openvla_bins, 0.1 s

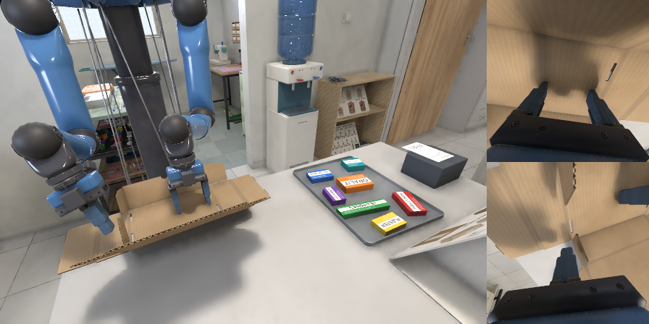R -313 149 531, 41 85 34, 85 -48 19, 0. L -145 122 671, 13 93 36, 91 -25 32, 75. Base. Camera 1234, -5 -86 -51

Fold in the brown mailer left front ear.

131 118 130 120 128 133 41 135 120 131 124 125 129 162 128 128 128
